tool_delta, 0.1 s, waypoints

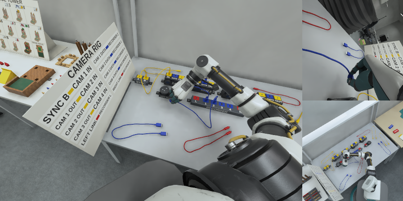R 133 550 418, -33 93 19, -60 -5 -80, 0, tips 15 36 125, 16 58 126, 6 45 63, -10 43 56, -21 42 51. Base. Head -29 50. Camera 1403, 2 80 60, 100 -3 0

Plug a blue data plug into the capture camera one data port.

R495488490513519524499t502514496i502485495m500500500r500500500l500499501 B500500500 E499500
